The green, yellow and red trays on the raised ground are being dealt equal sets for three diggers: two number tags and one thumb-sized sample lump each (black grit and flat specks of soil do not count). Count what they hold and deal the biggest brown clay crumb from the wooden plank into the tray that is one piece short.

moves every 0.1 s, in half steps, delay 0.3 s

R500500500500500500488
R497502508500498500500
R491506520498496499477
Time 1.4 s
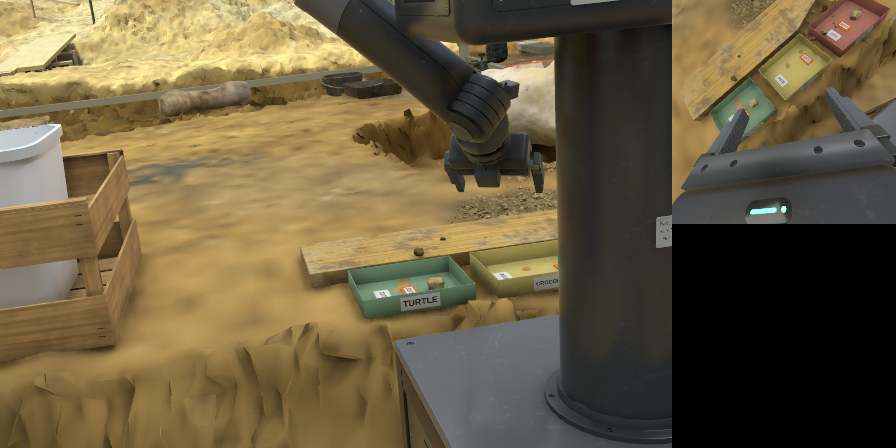C516 R556575544526565571593501464110e474461500

R479514546497492501500
R462524574494486501468
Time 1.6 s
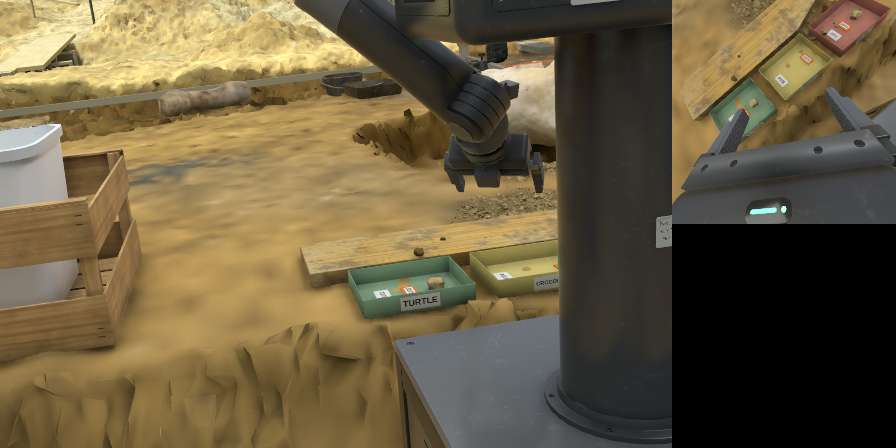C516 R556575544526565571593501464110e474461500

R457534589493482500500e516500540
R455538592493482500475e520506545
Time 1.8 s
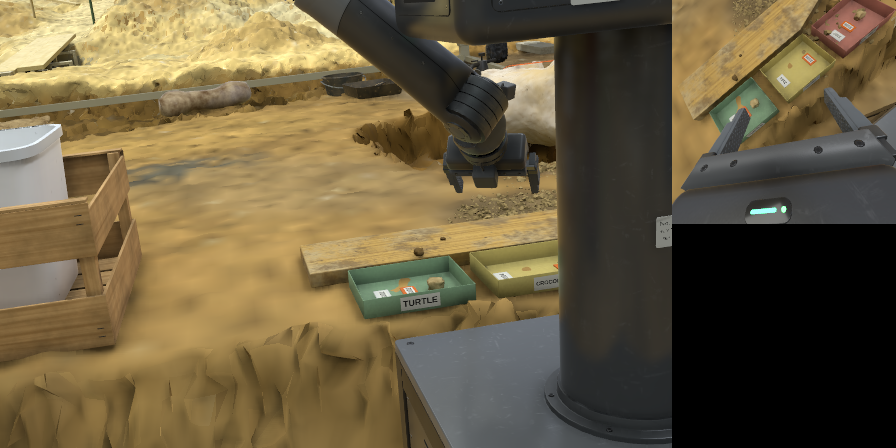C516 R555576547525566571594500466102e474461501

R454542590494482501500e521512543
R455544588494482501481
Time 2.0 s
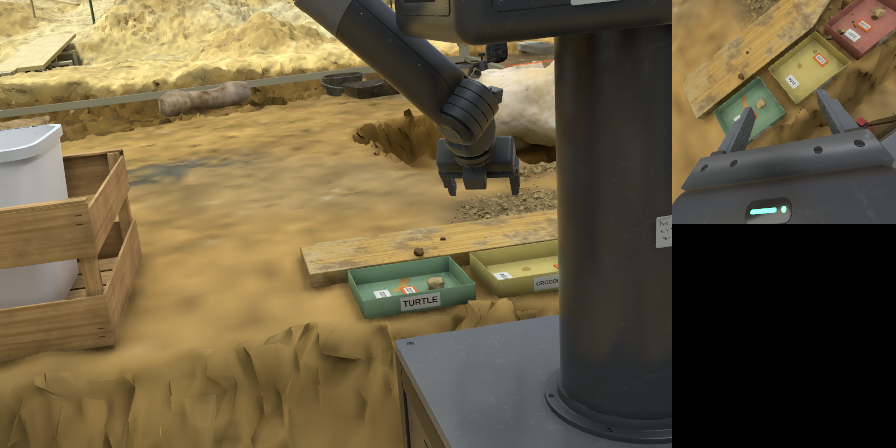C516 R550579556521567571596500472084e475461504

R456546586494482501500
R457548585492482502489
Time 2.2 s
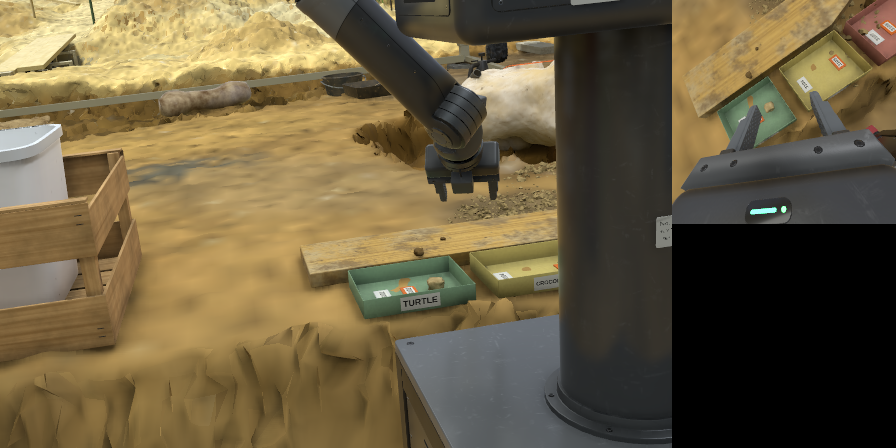C516 R546584566516569570598500478066e477461508

R457552585492482502500
R460556584493482500500e540532549
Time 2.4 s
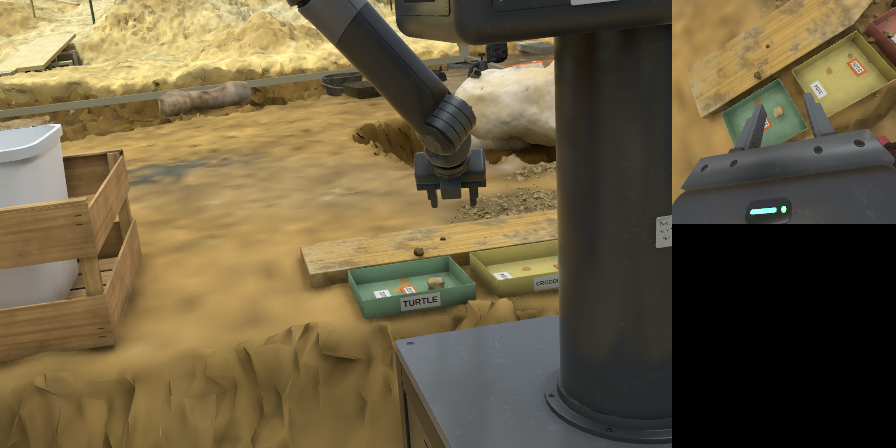C516 R541589575511571570599499485052e479463513

R465558577494482501500e544536546
R469556571494482501500e546538546
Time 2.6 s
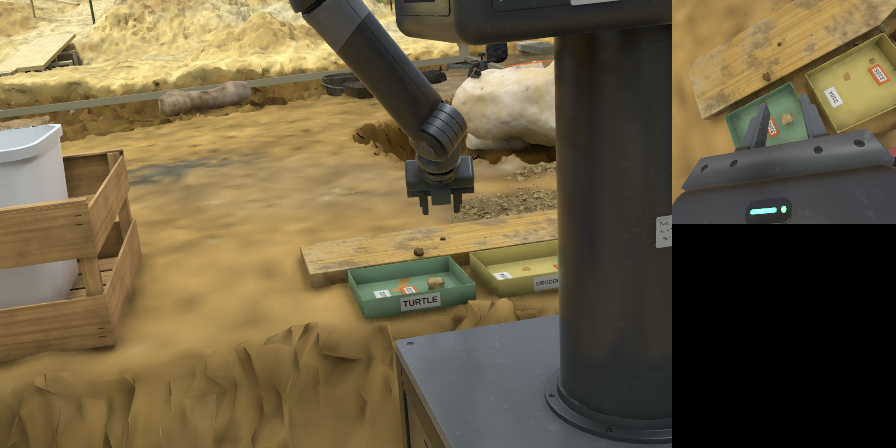C516 R536594585506573568600499491044e482466517

R477550559494486501500
R485540543497490501500
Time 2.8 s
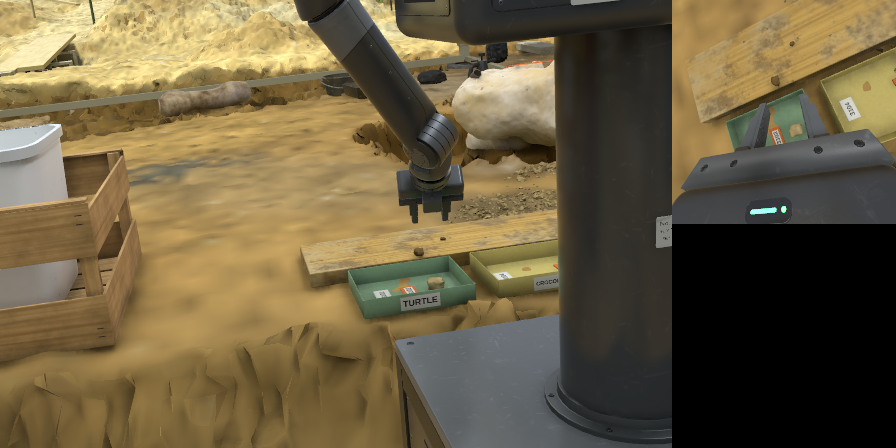C516 R532601594502574567600499498044e486469522

R493526524497494501500
R498514511499496502500
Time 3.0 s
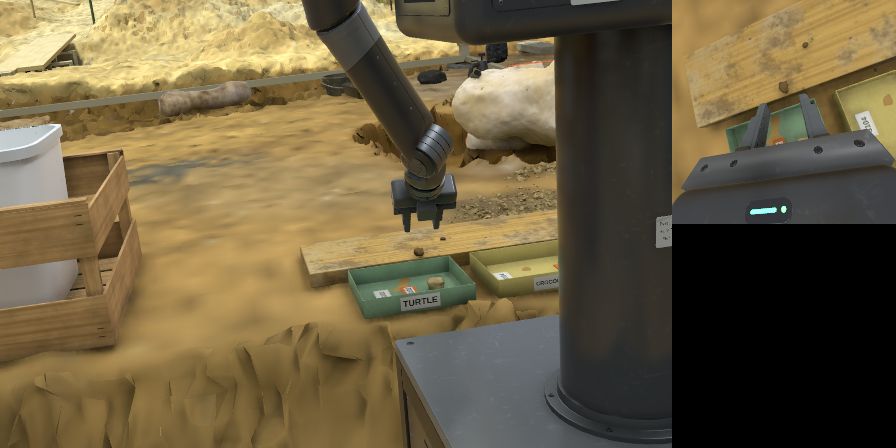C516 R529607601498576565600499504044e491474527

R499504504
hold
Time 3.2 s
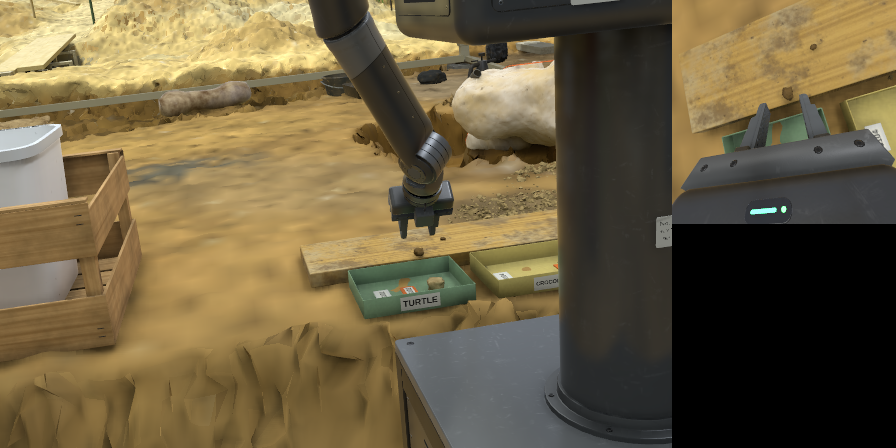C516 R528611605496576564600500507044e495477530

hold
R500502500500500500494
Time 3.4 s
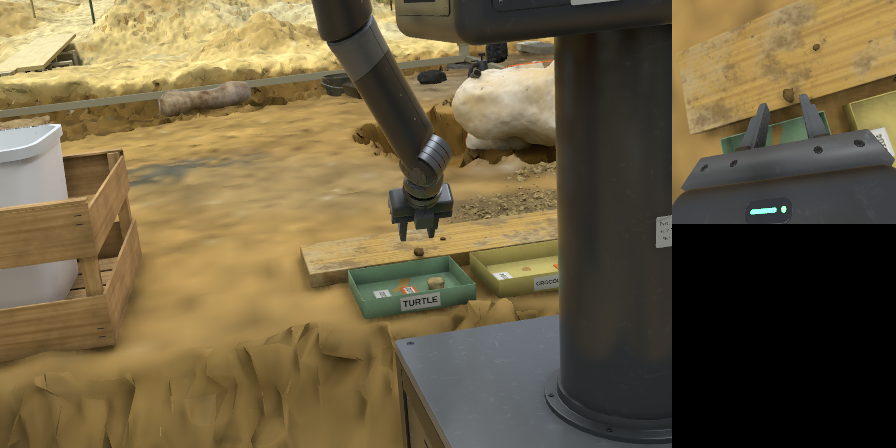C516 R528612606495577564600500508044e497478531

R503510509
R507522519
R505534528
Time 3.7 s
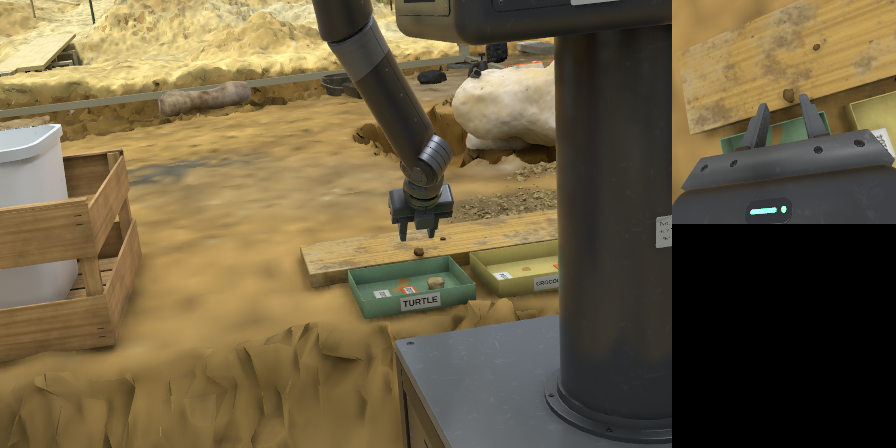C516 R528612606494577564600500508044e497479531

R500540532
R500534524500500500497
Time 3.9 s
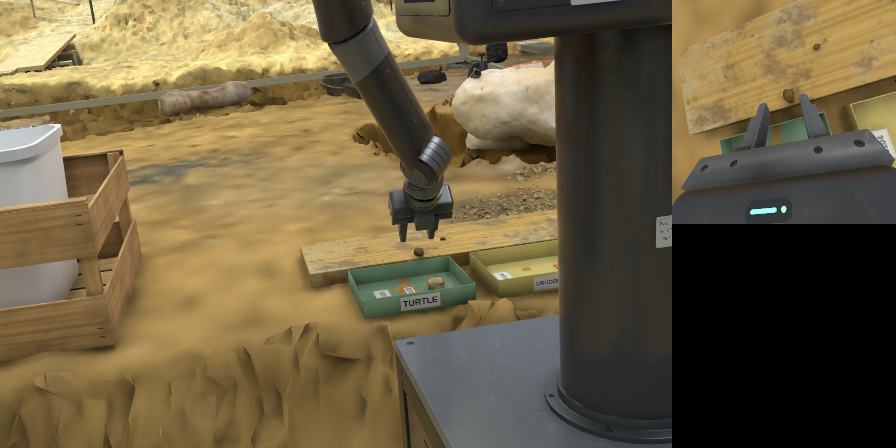C516 R528613607494576564600500508044e498480531

R498524513500500500494
R499514504500500500495
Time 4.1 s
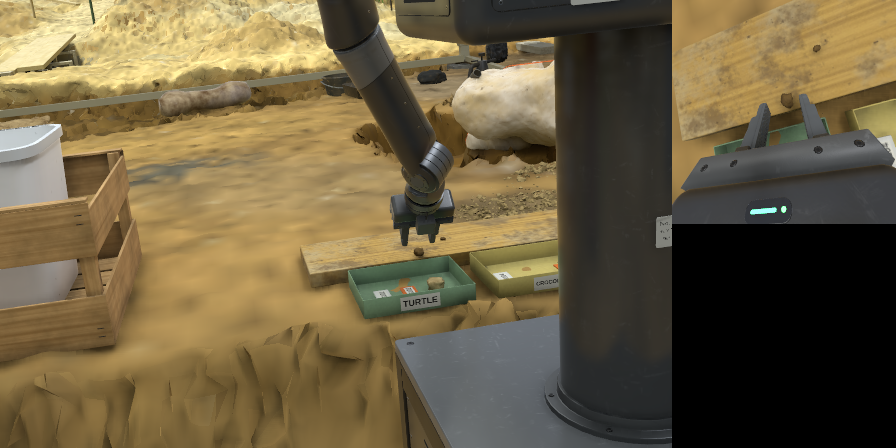C516 R528616609494577564600500508038e500483532

R502508501
R500506500
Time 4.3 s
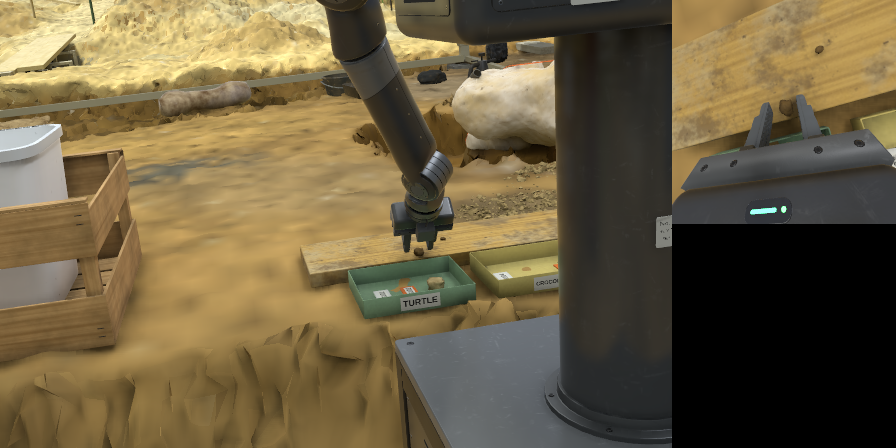C516 R528620612495577564600500508035e503487533

R500506500500500500494
hold
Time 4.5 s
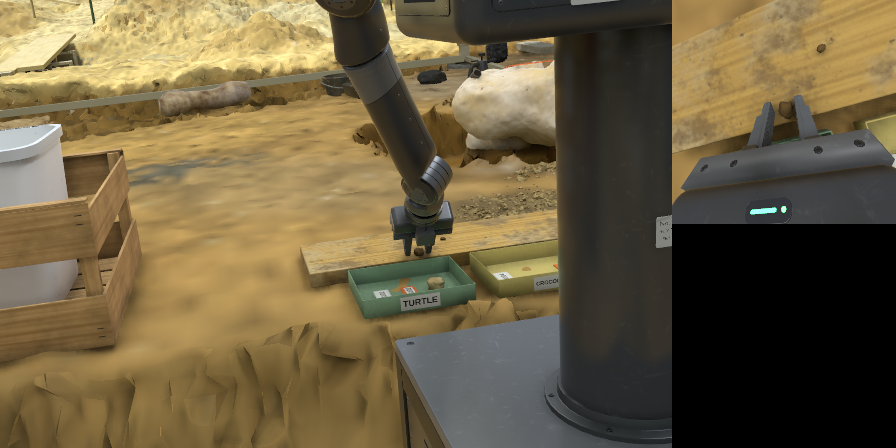C516 R528622613495577564600500508030e504489533

R500508500500500500494
hold
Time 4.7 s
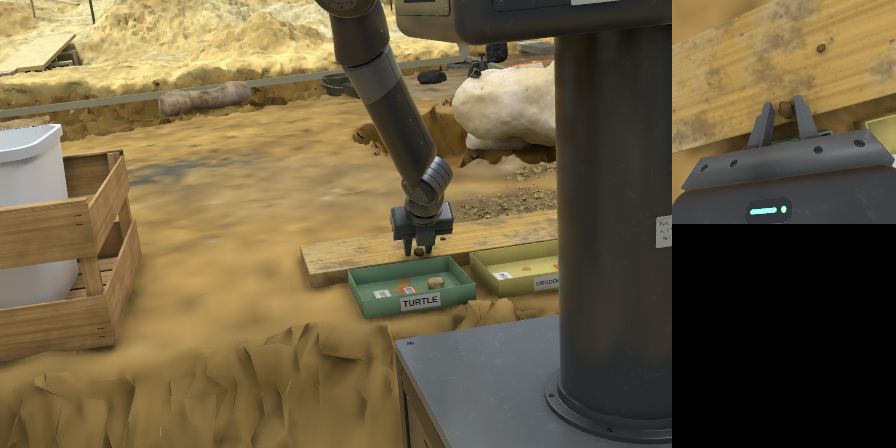C516 R528622613495577564600500508030e504489532

R500508500497500501494
hold
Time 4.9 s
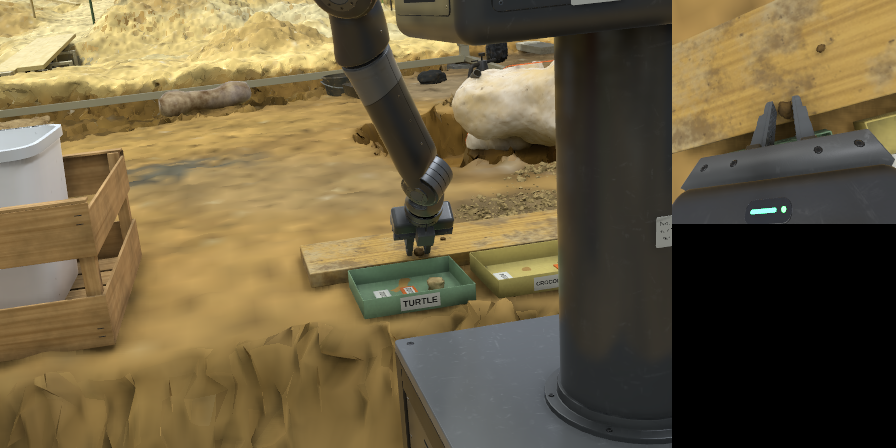C516 R528622613495576564600500508025e504489532

R500508500500500500494
R500508500500500500500
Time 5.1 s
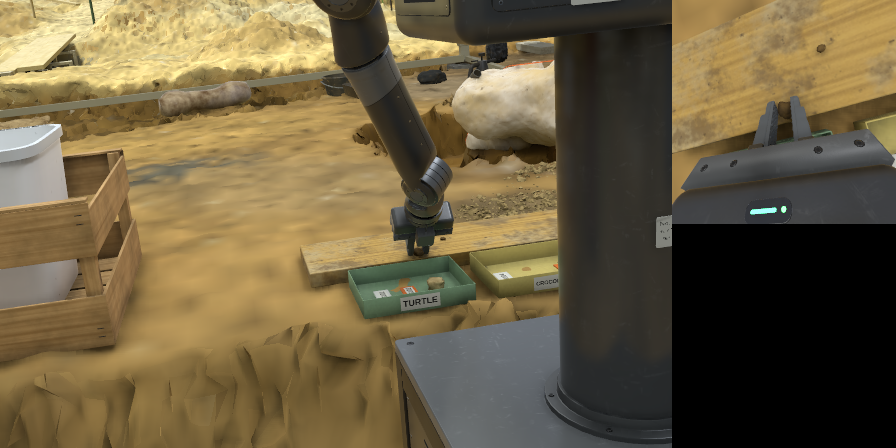C516 R528622613495576565600500508020e504489532

hold
hold
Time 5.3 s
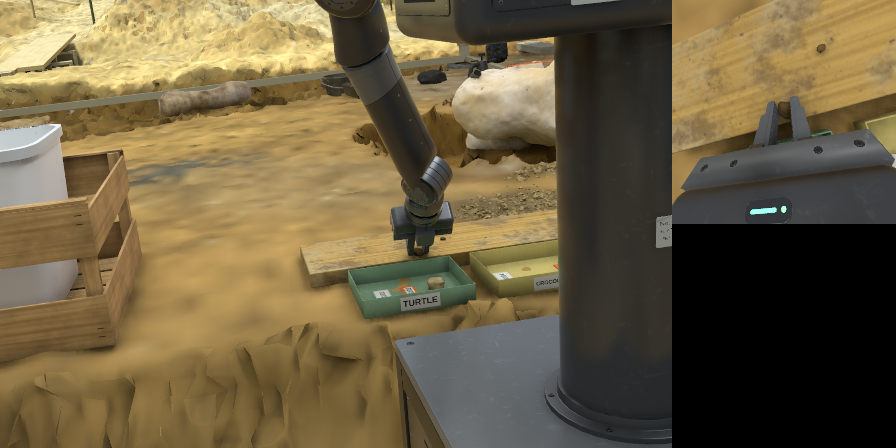C516 R528622613495577564600500508019e504489533

R500500500
R502492501
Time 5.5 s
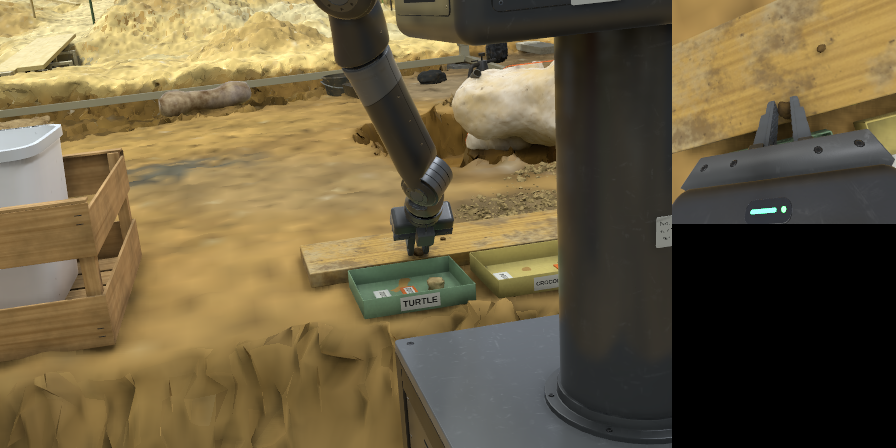C516 R528622613495576564600500508019e504489532

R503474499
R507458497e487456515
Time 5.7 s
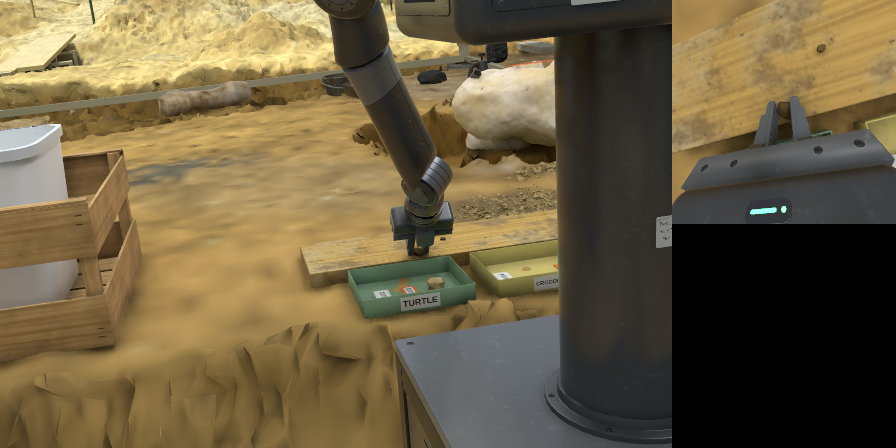C516 R528622613495576564600500508019e504489532

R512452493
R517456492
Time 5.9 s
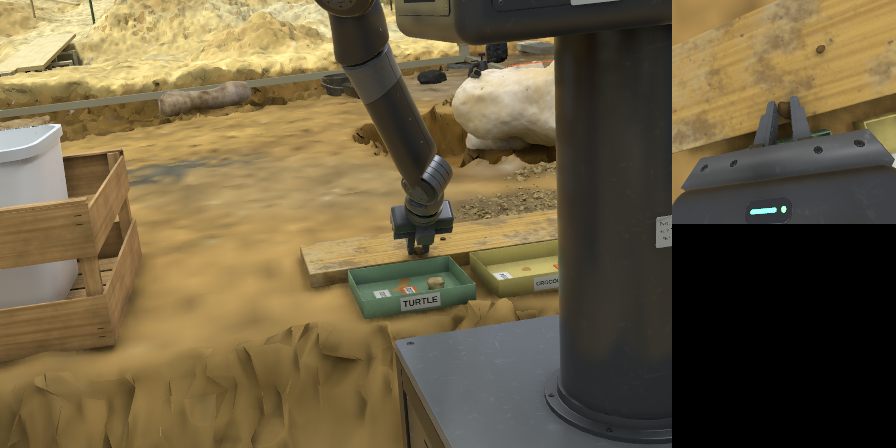C516 R528621613495577564600500508019e504489533

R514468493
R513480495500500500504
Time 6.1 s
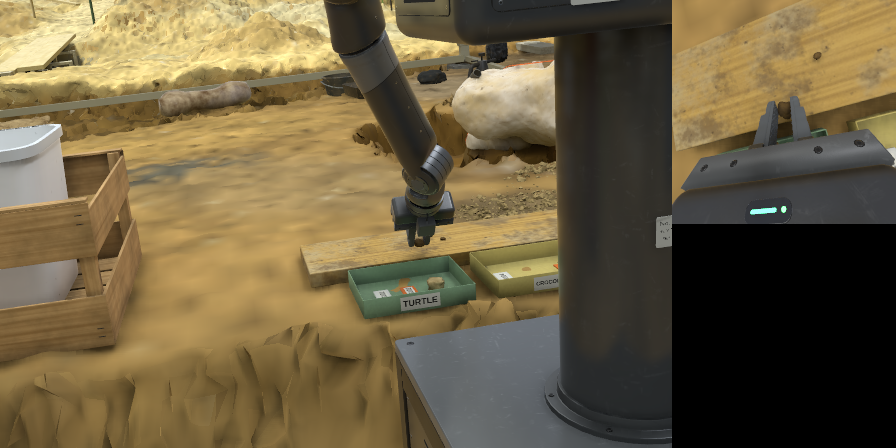C516 R529616613495577564600500508020e503484534

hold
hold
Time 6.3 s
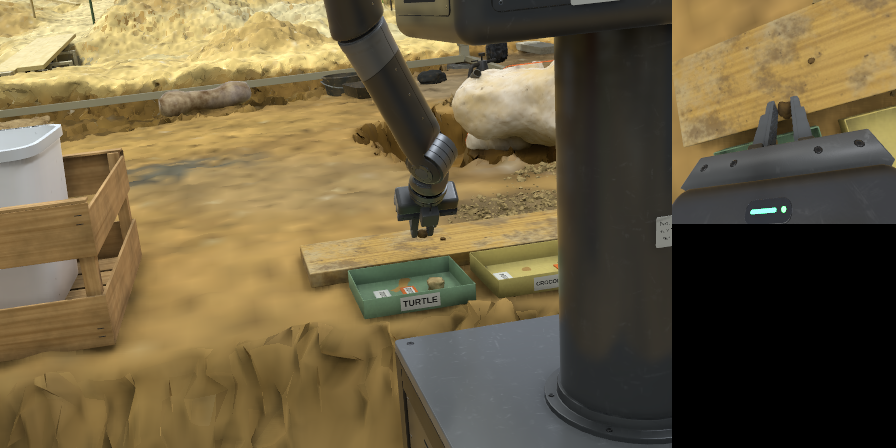C516 R531612612495577564600500508021e501479535

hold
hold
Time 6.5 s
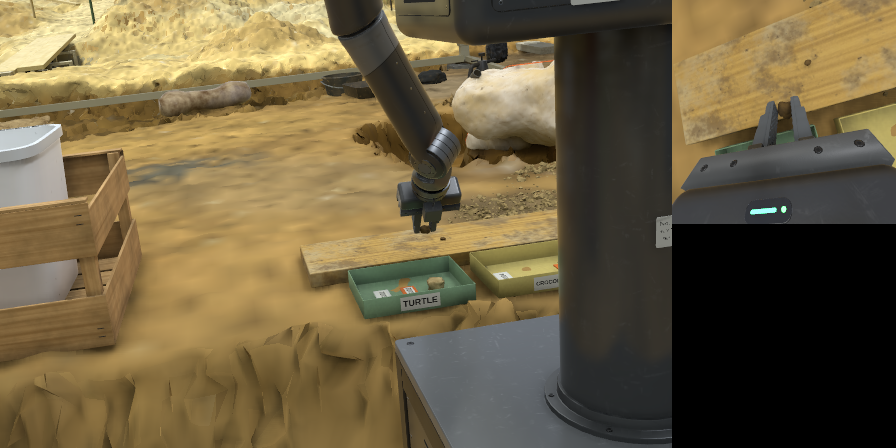C516 R532610611495577564600500508021e501477536

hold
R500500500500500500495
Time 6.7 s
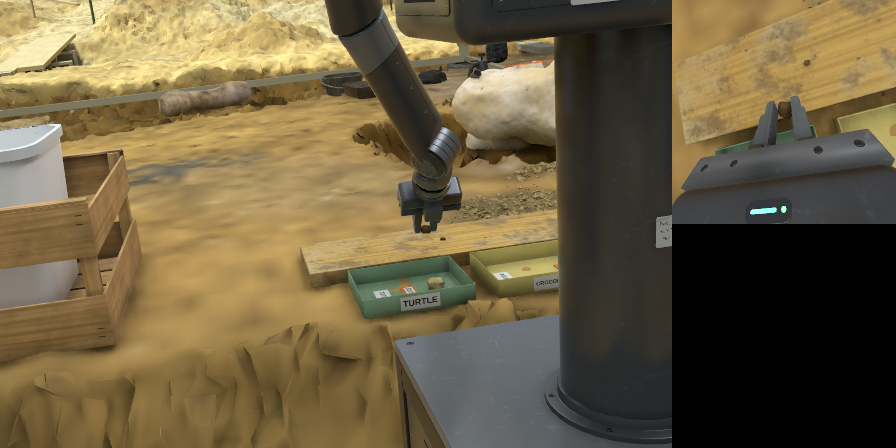C516 R532610611495577564600500508021e501477536

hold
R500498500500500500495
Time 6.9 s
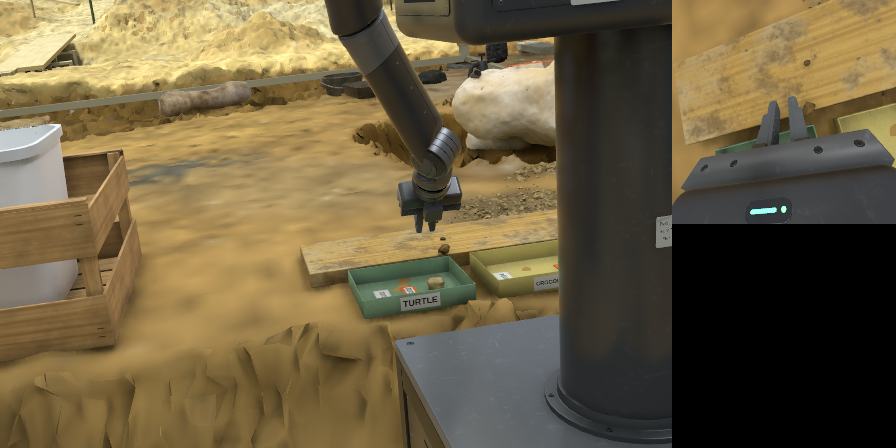C516 R532610611495577564600500508015e501477536

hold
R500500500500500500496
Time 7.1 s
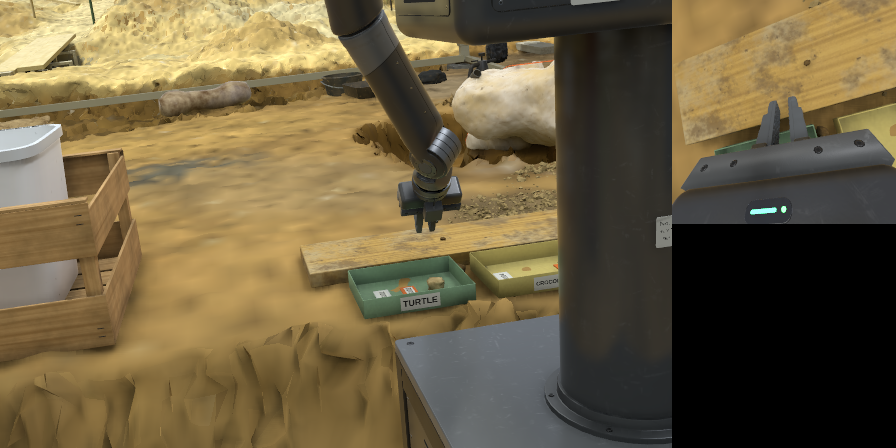C516 R532610611495577564600500508015e501477536

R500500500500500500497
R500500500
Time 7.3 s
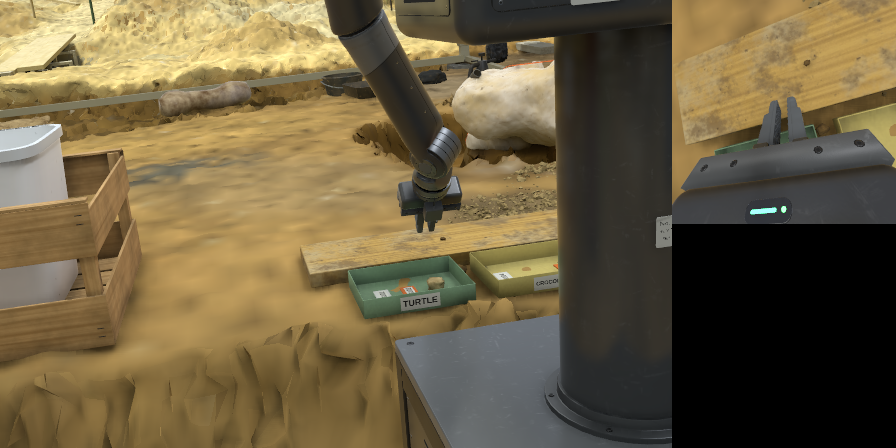C516 R532610611495577564600500508009e501477536

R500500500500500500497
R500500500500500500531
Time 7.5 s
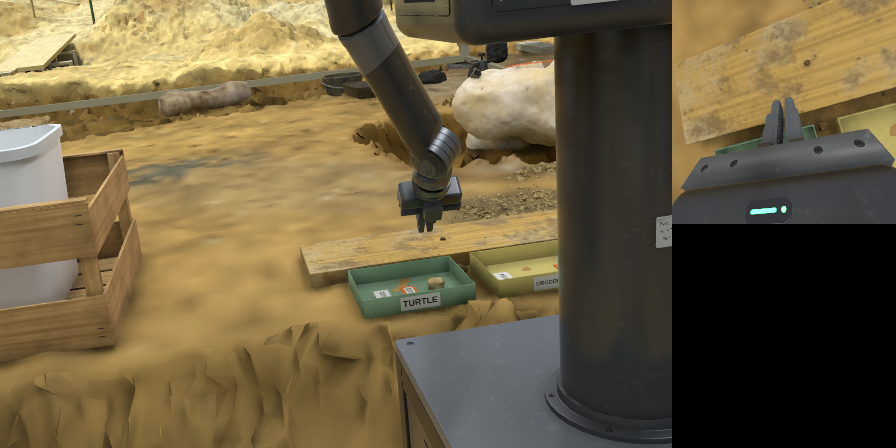C516 R532610611495577564600500508002e501477536

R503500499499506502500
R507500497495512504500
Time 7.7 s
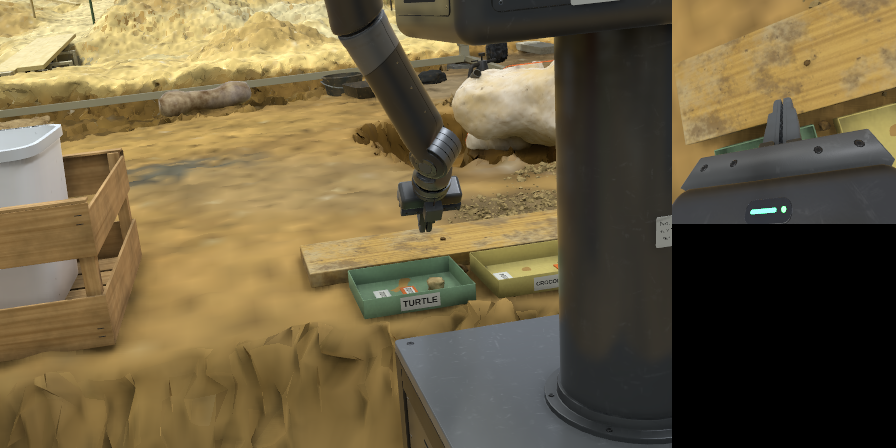C516 R532610611495577564600500508000e501477536

R511502495490520508500
R514502493486528510500
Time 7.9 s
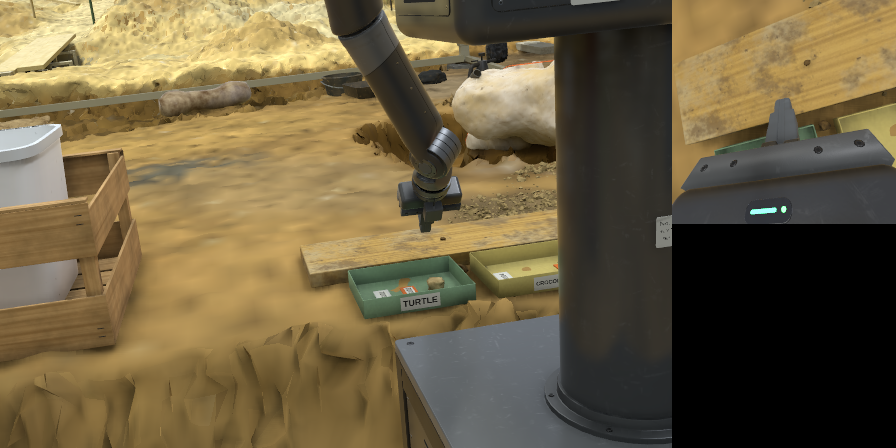C516 R532610611495577564600500508000e501477536

R517504490486532510500
R516504491486534510500
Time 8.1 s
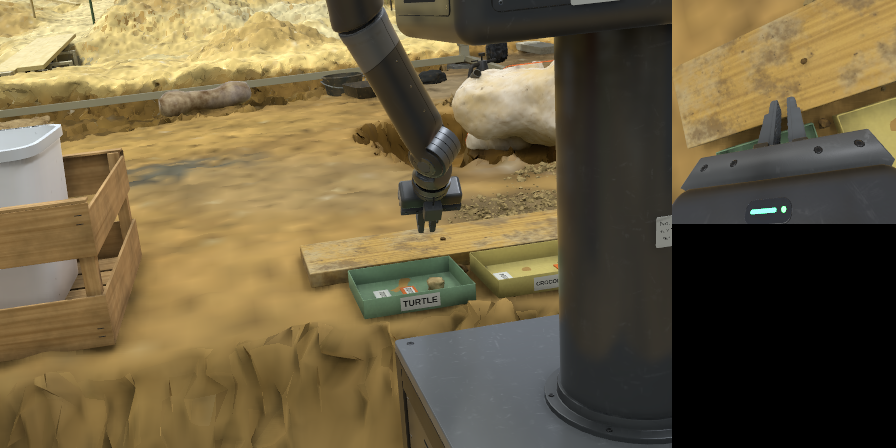C516 R533610611497578562600502502016e501476537

R517504490483534510500
R516502491483534510500
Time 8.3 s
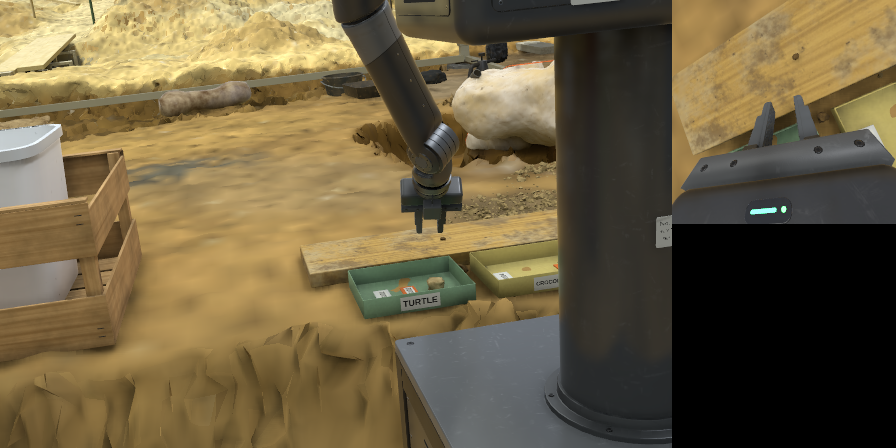C516 R535610610501581558599506491033e503473540

R516504491485532512500
R516504491485532512500
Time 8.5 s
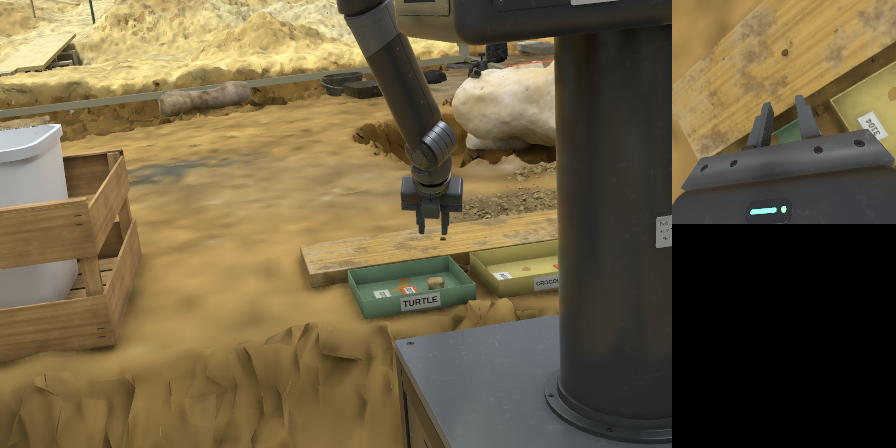C516 R536611609505584554597509478033e506470543

R516504491485532512500
R513504492485534512500
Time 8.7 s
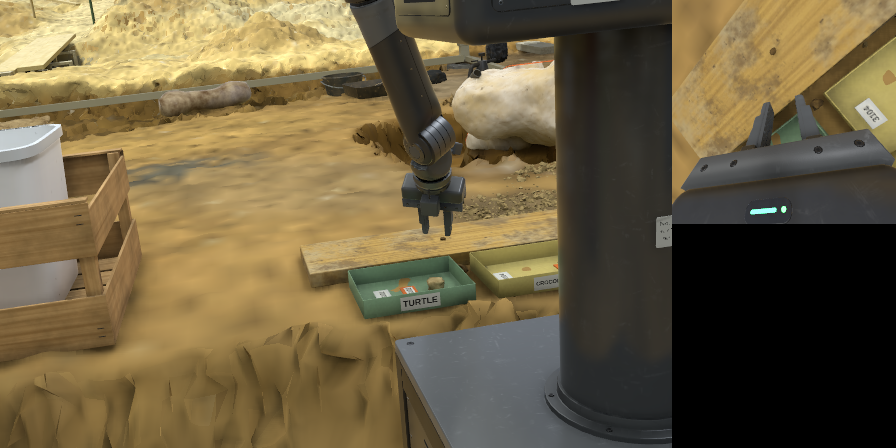C516 R538611608508587548593511466033e510467548

R514506490483534510500
R514504490483532510500
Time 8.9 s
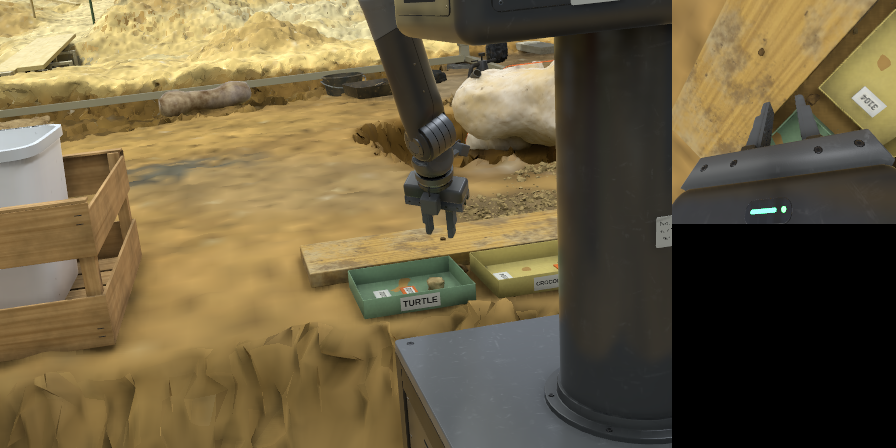C516 R540612607509590542588513454033e514464552

R514504490485532512500
R512506489486532510500
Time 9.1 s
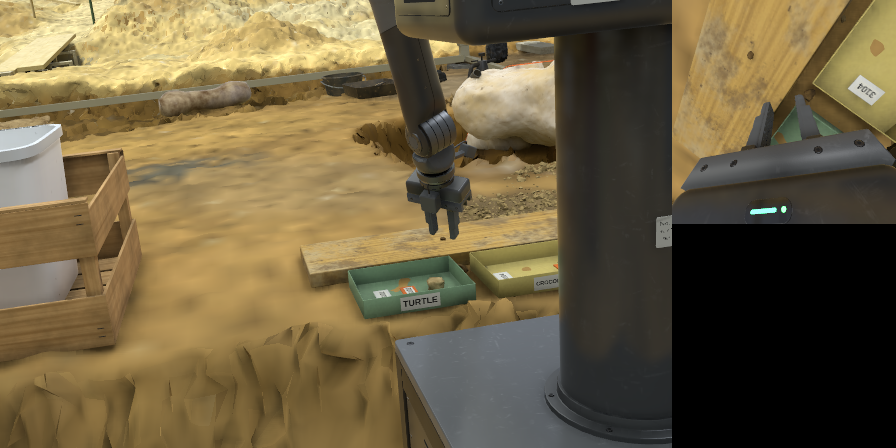C516 R541613606510593536581513442033e519462555

R511506491486532510500
R511504491485534512500
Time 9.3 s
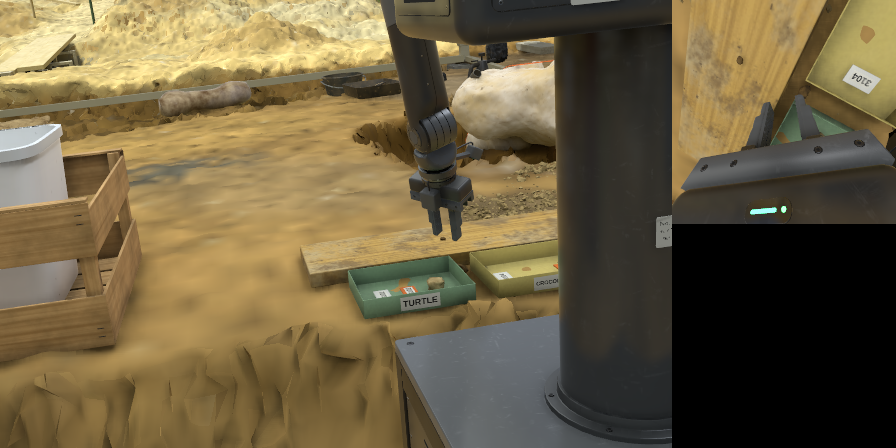C516 R543613605510595529573513433033e524461558

R513506492485534512500
R510506492485532512500
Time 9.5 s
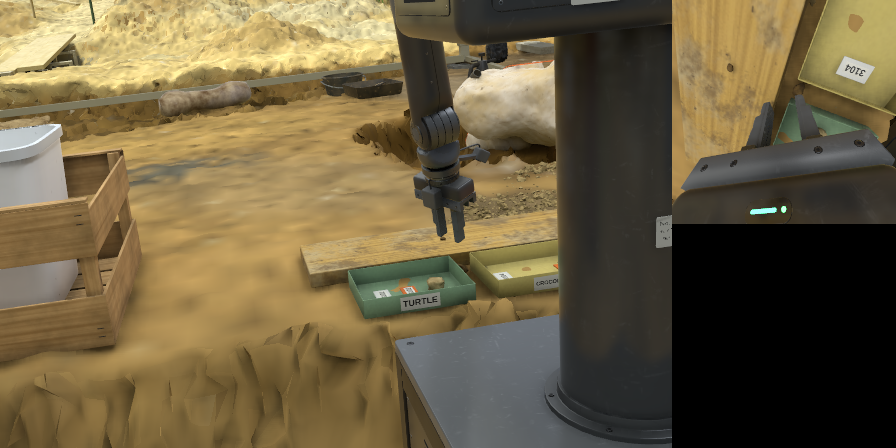C516 R544614604510597523564512424033e529460561

R509508490485532512500
R508508491485532512500
